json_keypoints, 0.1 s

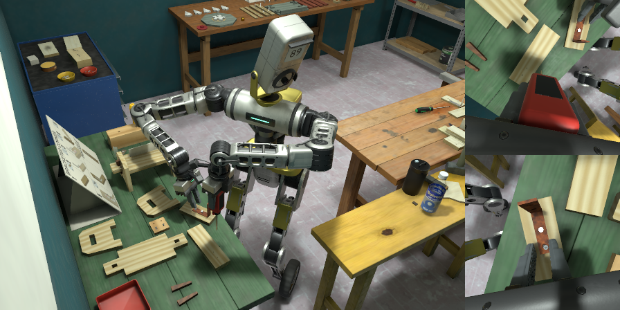R 359 -146 882, 2 31 -95, 100 -7 0, 20. L 459 1 1049, -1 -9 -100, -99 12 0, 42. Base. Camera 1275 452 1988, -70 -34 -63, -45 90 1
{"right": {"points": [356.2, -182.7, 996.0, 338.8, -144.6, 881.8, 378.6, -147.2, 881.8]}, "left": {"points": [460.4, 11.4, 1168.1, 428.0, 4.4, 1048.7, 489.4, -2.8, 1048.5]}, "base": [0.0, 0.0, 0.000]}

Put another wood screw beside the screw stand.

{"right": {"points": [355.8, -183.3, 996.6, 338.5, -145.0, 882.4, 378.3, -147.6, 882.4]}, "left": {"points": [483.5, 45.7, 1168.2, 456.2, 48.3, 1048.5, 502.3, 24.6, 1048.7]}, "base": [-0.1, 0.0, 0.000]}
